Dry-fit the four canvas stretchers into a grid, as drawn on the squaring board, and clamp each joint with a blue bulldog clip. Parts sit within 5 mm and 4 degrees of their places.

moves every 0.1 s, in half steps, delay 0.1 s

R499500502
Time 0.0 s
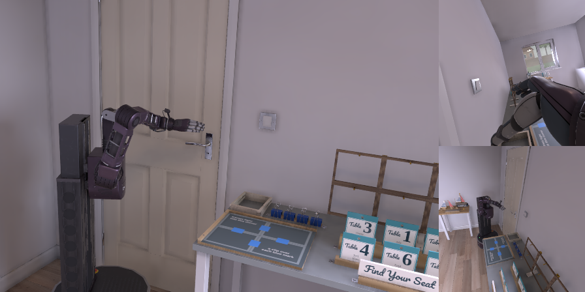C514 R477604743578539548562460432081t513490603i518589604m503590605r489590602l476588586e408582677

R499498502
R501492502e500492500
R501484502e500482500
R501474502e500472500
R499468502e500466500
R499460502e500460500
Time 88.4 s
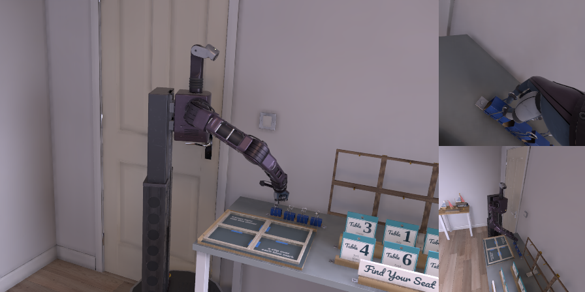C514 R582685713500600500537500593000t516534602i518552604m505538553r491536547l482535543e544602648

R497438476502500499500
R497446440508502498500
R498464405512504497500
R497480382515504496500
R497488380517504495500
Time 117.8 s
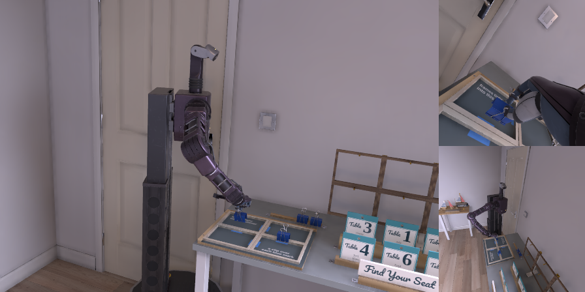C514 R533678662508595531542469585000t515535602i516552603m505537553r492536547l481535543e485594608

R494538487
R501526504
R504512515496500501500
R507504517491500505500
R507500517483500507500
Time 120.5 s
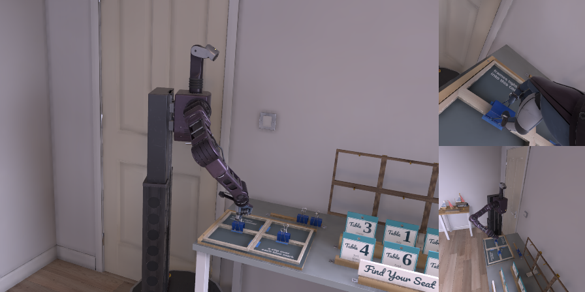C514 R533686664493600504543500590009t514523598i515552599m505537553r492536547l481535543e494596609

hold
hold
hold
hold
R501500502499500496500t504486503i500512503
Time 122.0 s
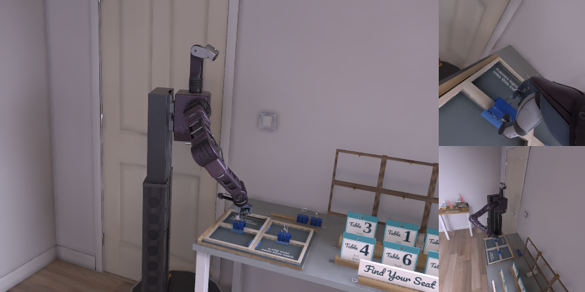C514 R534686664500600501536500593020t514517590i514562590m505537560r492534552l482533547e494596609

Rt502518495i504478493m500500498r500501498l500501499
Rt502519494i503483492l500500498
R499498504t501511496i500494497m500500497l500500498
Rt499503500i499498502m500500497r500500498l501501498
Rt499499502i499499503r500500498l501501498
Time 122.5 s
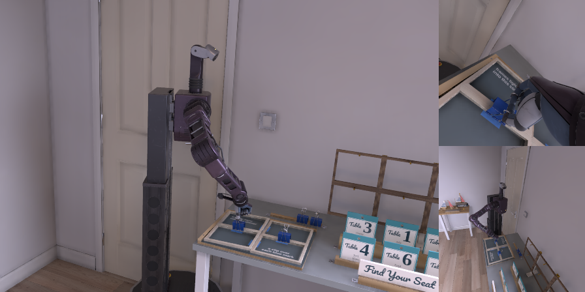C514 R534686664500600500536500593000t516533586i517543586m505537557r492535551l482533546e494596609

R501500502498500501500i500497501m500500497r500500498
R499500504t501507496i502492495r500501498l500500498
R497502505496500501500t502512492i503489492m500501498
R496504507494500502500r500501498l500501499
R497504505494500502500t502516492i503486491m500501499
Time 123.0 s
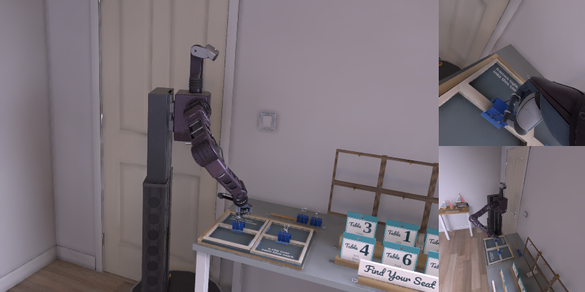C514 R534687664500600499537501593000t516532587i517541587m505537554r492535548l482534544e494596609

R497502505l500501499
Ri503486490m500500499
R499500502t502518490i504484488
Ri504484487
Rt502519489
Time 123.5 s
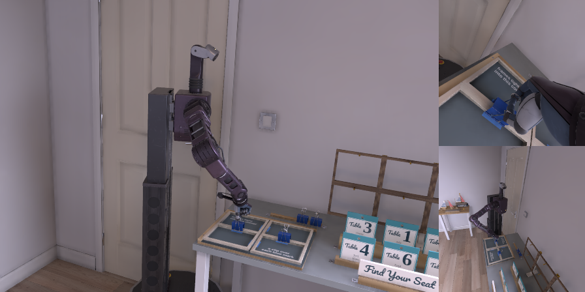C514 R533687665499600497537503593000t516533589i517540590m506538553r492536547l482535543e494596610

Rt502519488i504483485
R499500502496500501500t501510495i502491494
R499500502493500504500t500499500i500499500
R498500501489500505500t500498500i500502501
R498500501487498506500t500496499i500504500
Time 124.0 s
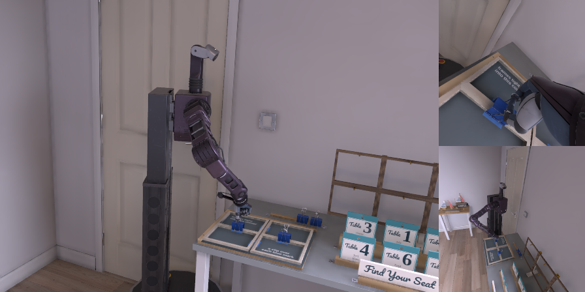C514 R533687664497600493537507593000t516530590i516541590m506538553r492536547l482535543e495597610

R498500501490498503500t499491500i498514500m500500502r500500501l500499501
R498500501494500502500t498485500i497520500m500497505r500497503l500498504
Rt498486501i497520500m500499506r500498505l500499503
Rt498488501i497515500m500498507r500499503l500499502
R497502497t499494500m499499507r500500502l500499504
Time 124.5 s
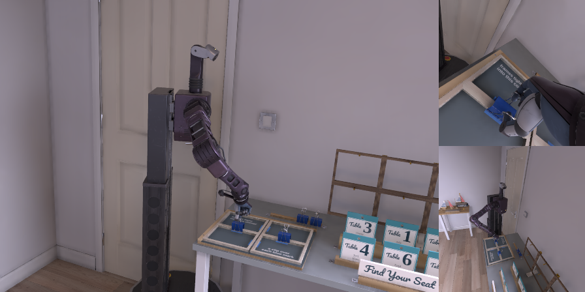C514 R533687664495599489536512592021t514515590i514561590m506536558r492533551l482534546e495597610

R498500492t500504500i499503501m499501504r500500502
R495500489t501508500i500500502m500501501
R494502487i499498502m500501499r500500502
Ri500497502l501500501
R498502494i500496501r500500502
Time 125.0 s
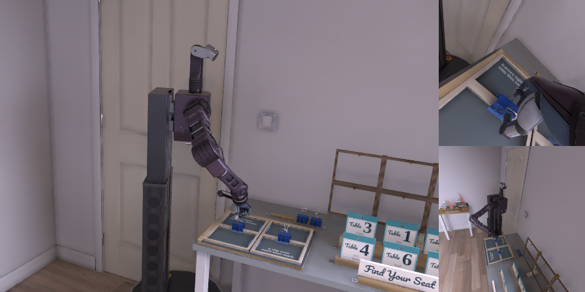C514 R532687662496599489536512592020t514519591i513566591m505536563r492533554l482532549e494596609

Ri500495501
Ri500494500
Ri500494500
Ri501494499
Ri501494499
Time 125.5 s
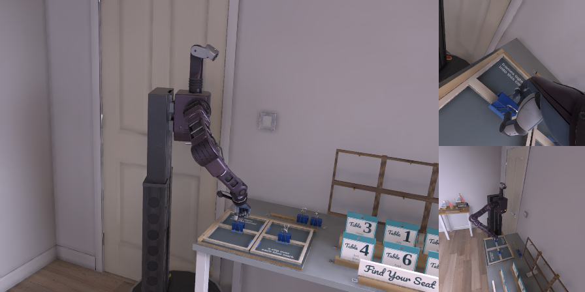C514 R532687661496599489536512592017t514520591i513562592m505536561r492533555l482532550e494595609

Ri501494499m500502501
Ri500494499
Rt499494500i499502499m500502502
R499502498t499493500i499503499
R498502494i499504499m500502503
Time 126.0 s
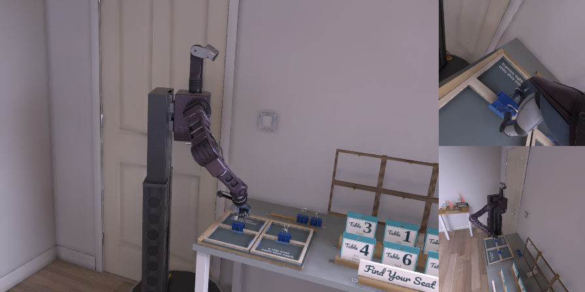C514 R532687661496599489537512592020t514517591i514562592m505536561r492533555l482532550e494595609

R498502492i499503500
R496502493i499502500
Rt500499500
Ri499501500
hold
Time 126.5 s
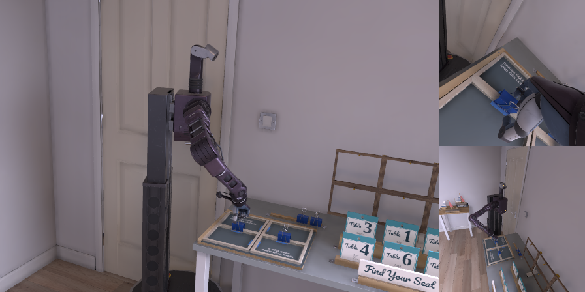C514 R531687659495599489536512592027t513512591i513567591m505538563r492533555l482532550e493595609

hold
R500496506487498506500m500499500
R502490508472498512500
R505488511465500514500i499499501e527512509
R506488513464502512500m499499499
R506488513464500512500
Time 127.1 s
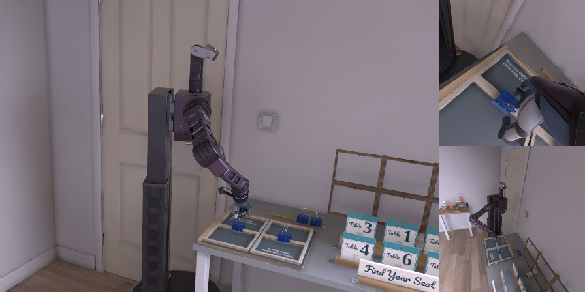C514 R531686660488595472534530589027t513512591i513567591m505537563r492533555l482532550e498597611

R506490513466500512500m500500499
R506492513477500509500
R503496512
R503498512
R503500512i500500499
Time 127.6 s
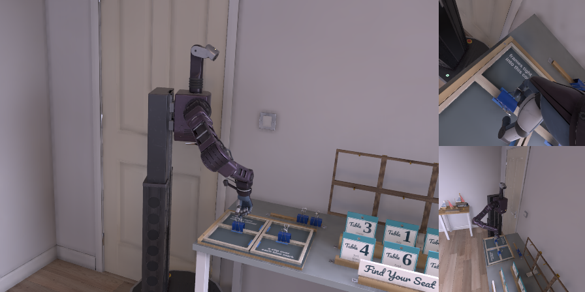C514 R532684662482587455532549581026t513512591i513566592m505536562r492533555l482532550e503602614

R506500519e500520508
R510500528e499530513
R512500534e501536516
R512498536e503536518
R507498525
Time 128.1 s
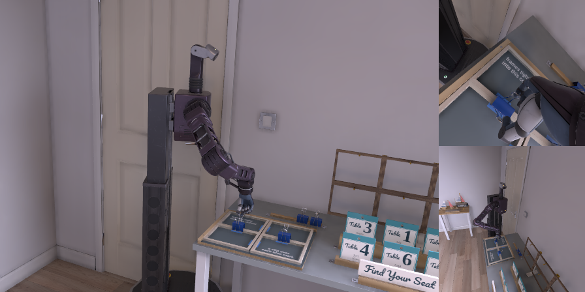C514 R534684667482587455532549581026t513512591i513566591m505536562r492533555l482532550e504609617

hold
hold
hold
R502484506t500499500i500501501
R505468509501502498500e493498496
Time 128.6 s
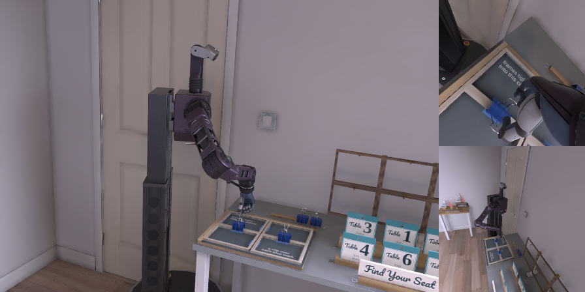C514 R535683669482587455532549581026t513512591i513566591m505536562r492533555l482532550e505610618

R508454506509506495500i500501500e481484485
R509450495519512493500e468466474
R515452481526516488500
R523460471528516488500
R525468466529518485500
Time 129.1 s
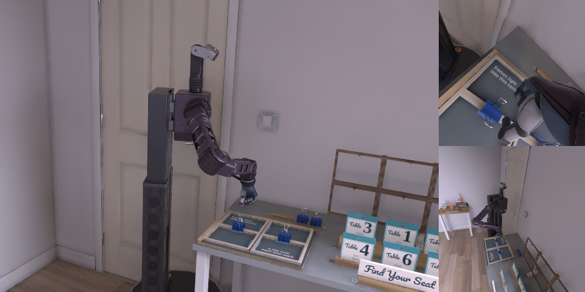C514 R538673668484594468541535584028t513511591i513567591m505536562r492533555l482532550e497601612

R527476465529518483500
R525482466527518484500
R524484468526518482500
R522486469524518483500
R521488471522516483500
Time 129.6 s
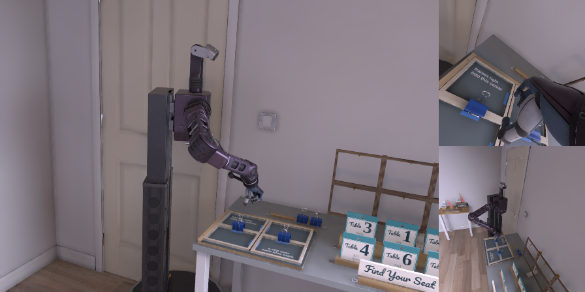C514 R545667660495600493557509582028t513511591i513567591m505536562r492533555l482532550e490589607

R518490476517512487500
R515492481512508490500
R510494491
hold
hold
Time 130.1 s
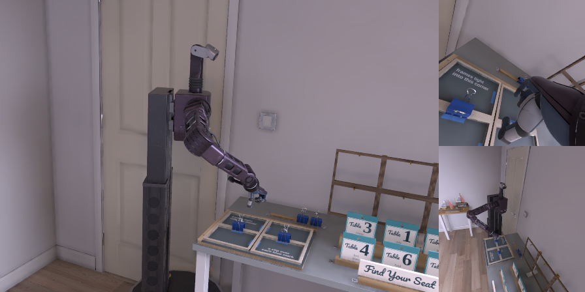C514 R549665655503600504563495577028t513511591i513567591m505536562r492533555l482532550e488585606

hold
B500499504
R501500502 B502498514
R501500502 B504496529
B506494544
B508492556
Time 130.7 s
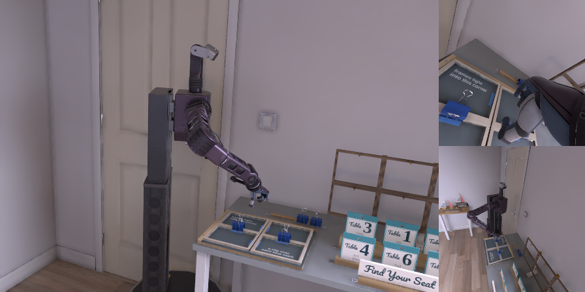C514 R553665659503600504559495581028t513511591i513567591m505536562r492533555l482532550e498585607

B510490566
B511489572
B511489573
B511490572
B510490568
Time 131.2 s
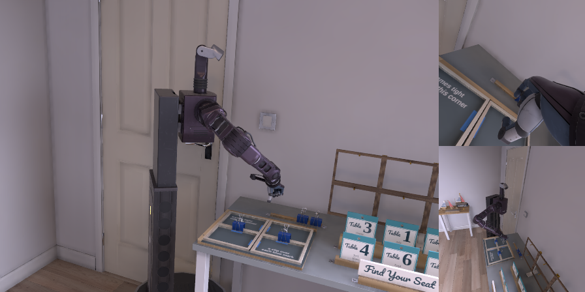C514 R572665679502600505537495593028t513511591i513567591m505536562r492533555l482532550e532585615

B508492559
B507493549
B505495535
B503497521
hold
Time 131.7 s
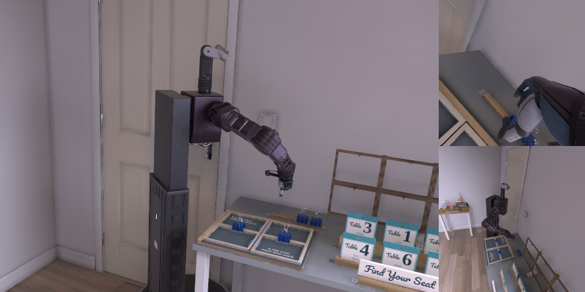C514 R582665696501600505519495598028t513511591i513567591m505536562r492533555l482532550e552585624

hold
hold
hold
hold
R514504506500502500500
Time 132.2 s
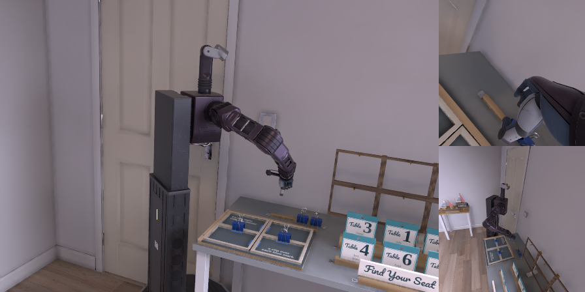C514 R582665696501600505519495598028t513511591i513567591m505536562r492533555l482532550e552585624

R529510508498506501500
R551520512496512501500
R567528516496514501500
R580536519496516501500
R585542519496514501500
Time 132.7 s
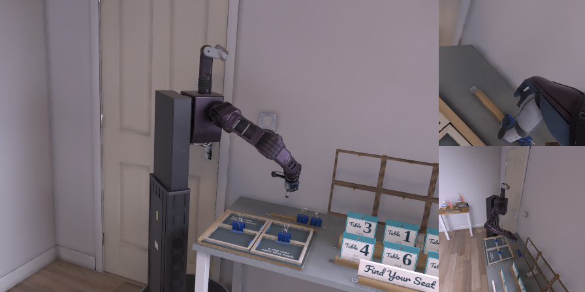C514 R594670698500600503526497596028t513511591i513567591m505536562r492533555l482532550e556595630

R578544517494514500500
R568542514496512499500
R551534510498508499500
R533524507498504499500
R516512506
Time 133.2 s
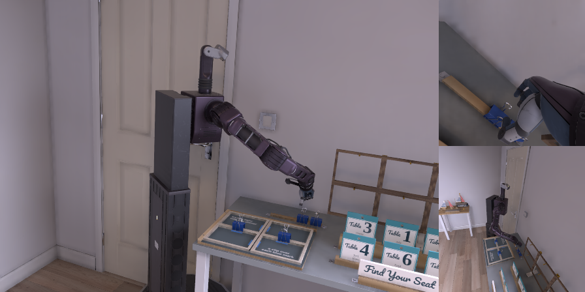C514 R611680702499600500536500593028t513511591i513567591m505536562r492533555l482532550e561607640

R505504503
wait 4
R498498501
hold
hold
hold
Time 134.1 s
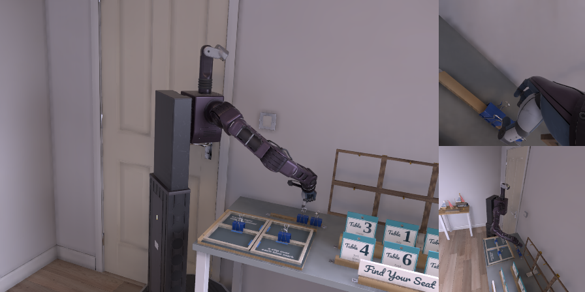C514 R612681702500600500536500593028t513511591i513567591m505536562r492533555l482532550e561607640

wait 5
R498510501500502500500
R498522501
R498532501
R501534502
R499530502
R499524502
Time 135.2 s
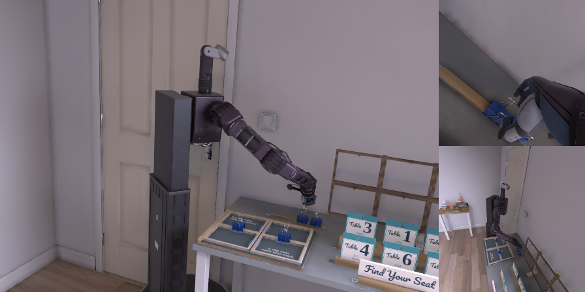C514 R612687702500600500537500593028t513511591i513567591m505536562r492533555l482532550e561611643

R498514501
hold
hold
hold
Rt501510500i501488500
Rt501513500
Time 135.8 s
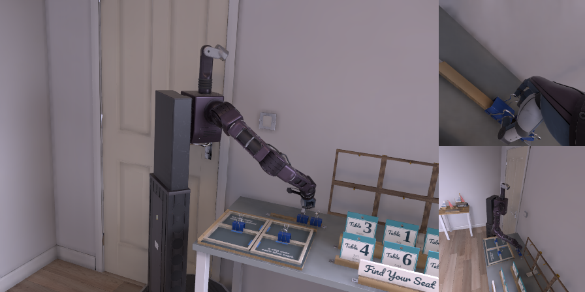C514 R612690701500600500537500593027t513512591i513567591m505536562r492533555l482532550e561612644

Ri501490500
Rt500502499i501498499r500500499l500501499
Rt501508496i502491495m500500498r500500498l500500498
Rt501517492i503484491m500500497r500500497
Rt502519491i503483491l500500498
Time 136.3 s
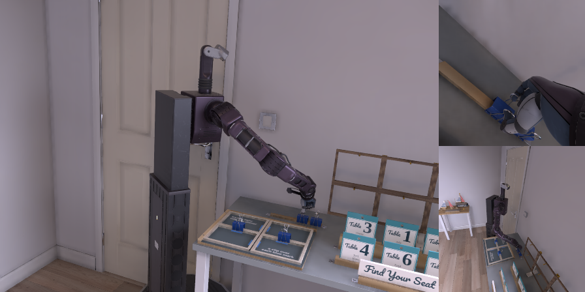C514 R612690701500600500537500593007t514525590i515553589m505536561r492533554l482533549e561613644

Ri502488495m500500497r500500498l501500498
Rt501505498i501495500r500500498
Rt500501500i500498501m500500497r500500498l501500498
Rt500500501i499499501r500500498
Rt500502499i500497500m500500497r499500498l500500498
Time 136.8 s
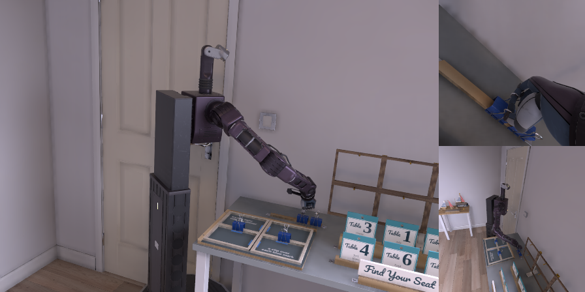C514 R612691702500600500537500593000t515533589i517545589m505537556r492533550l483533546e561613644

R496494501t501509495i501492496r499501498l500501499
Rt502515490i503487491m500501498l500501499
R496496501l500501499
R498496501t502516490i503486491m500501499r500501499
Rl500501499
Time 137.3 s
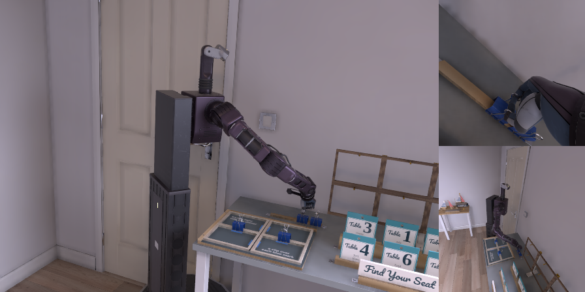C514 R612691702500600500537500593000t515535588i516543588m505537554r492534549l482534544e561613644

Ri503485491r500501499
Rt502517490i503485490r500501499l500501499
Rt502517489
Rt503518488i504484488r500501499
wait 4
R496492501
hold
hold
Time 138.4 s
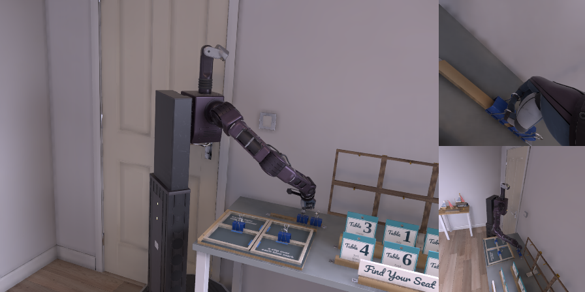C514 R612691702500600500537501593000t515535589i516543590m505538553r492536547l482535543e561613644

Rt502507500i501495499
Rt507502508i500500503
Rt506502508i501493500
Rt506503504i501493500
Rt507504501i501493500
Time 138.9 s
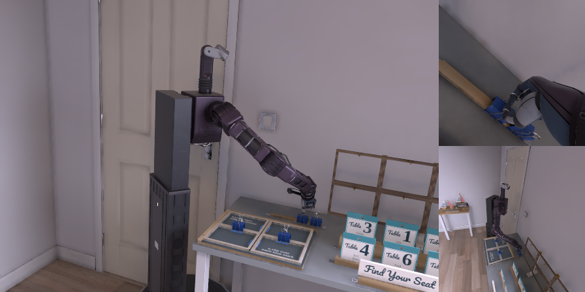C514 R613690701500600500537500593000t519532598i518546596m505538553r492536547l482535543e561613644

Ri499493500
Rt506504500i498493500
hold
hold
hold
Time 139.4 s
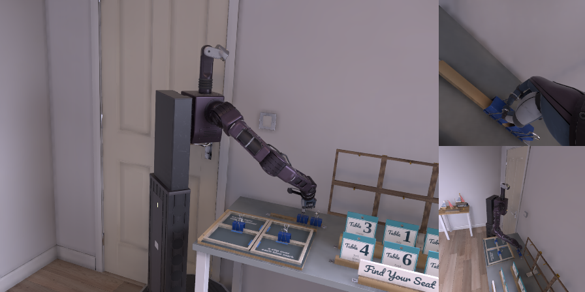C514 R613690702500600500537500593000t518532599i516548600m505538553r492536547l482535543e561613644

hold
R492496502
R492492500
Rt505504499i500490497
R494492500t506504499
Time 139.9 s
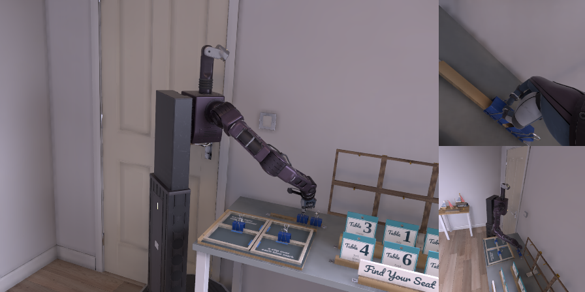C514 R613690702500600500536500593000t517531599i516548600m505538553r492536547l482535543e561613644

Rt507504499
Rt509505499
Rt510505499i501489496
Rt505501505i502493500
Rt505504505
Ri501493500
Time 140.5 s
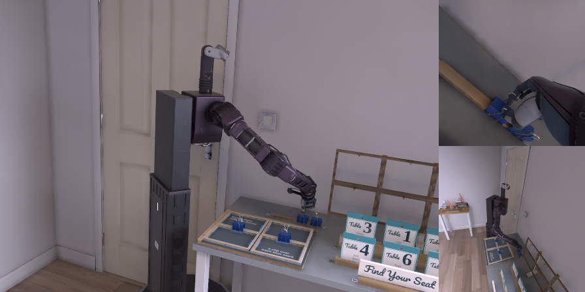C514 R613690702500600500537500593000t519532600i518549602m505538553r492536547l482535543e561612644

Rt502504503i501493500
Rt500503502i500493500
R494498502t498503502
Rt495503502
hold
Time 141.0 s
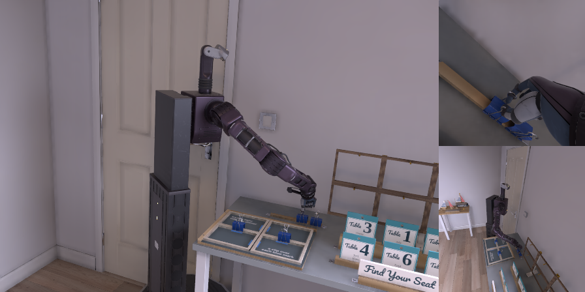C514 R613689702500600500537500593000t520533601i519551603m505538553r492536547l482535543e561612644

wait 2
R494494502
R494492502
hold
R496492501
hold
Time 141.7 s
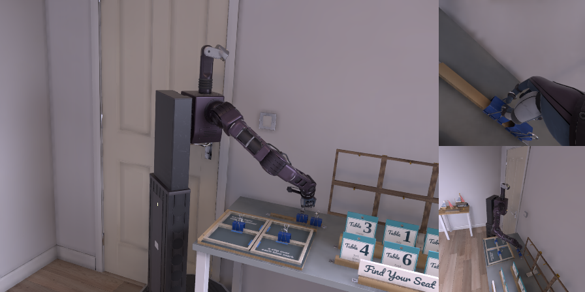C514 R612689702500600500537500593000t520533601i519551603m505538553r492536547l482535543e561612643

R496494501
hold
Rt494503502i498493500
Rt492504502
Rt490504501
hold
Rt491504501
hold
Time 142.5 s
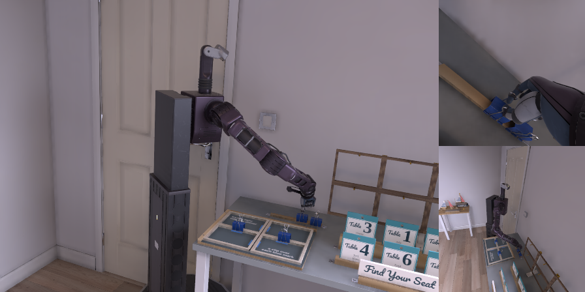C514 R612688702500600500537500593000t518534601i518552603m505538553r492536547l482535543e561611643

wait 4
R498482501
R498464499
R492446494500496500500
R482440487502494499500
R471450473504486499500
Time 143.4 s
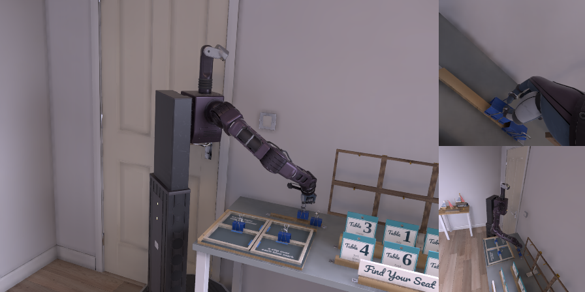C514 R611681701500600500536500593000t516534601i518553603m505538553r492536547l482535543e560606639

R462468463504476501500
R459484458506468500500
R459490458508464500500
R458492456508462500500
R459494458508462500500
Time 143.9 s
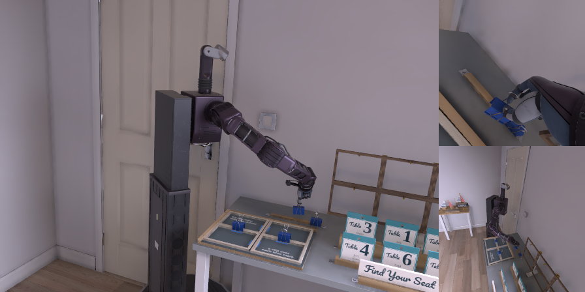C514 R602675691500600505514495599000t516534601i518553603m505538553r492536547l482535543e555599631

R461496457508460500500
R460496455509460502500
R458494454507460502500
R455496453507460502500
R452496449507460502500
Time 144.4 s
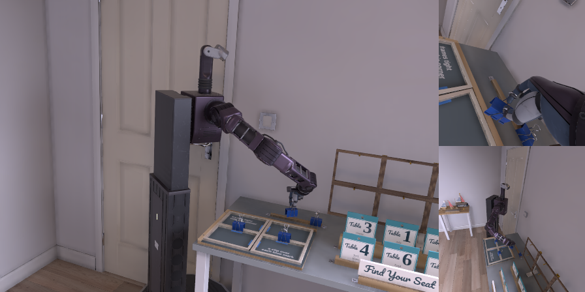C514 R591673679496599512477487597000t516533601i518552603m505538553r492536547l482535543e553596627

R449498446507462504500
R448498442507462504500
R448498442506460505500
R452500447506460507500
R455500453506460507500
